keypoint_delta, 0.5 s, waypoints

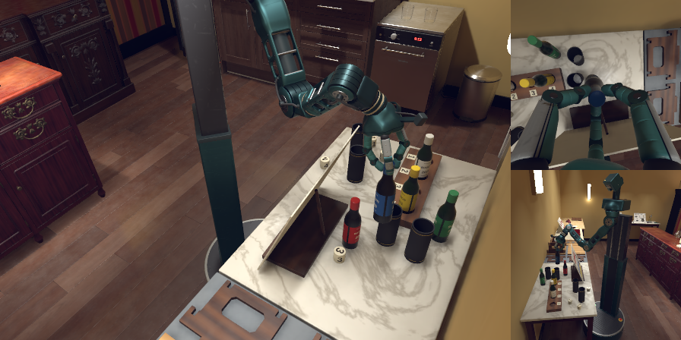R 283 620 738, 20 94 -29, -93 9 -35, 20, tips 0 -17 152, 16 9 152, -17 10 152. Base. Camera 946, -4 64 77, 100 7 0

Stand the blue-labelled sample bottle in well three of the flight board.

R556500653497504518530501517t500513494i483490490m516491491 B500500500
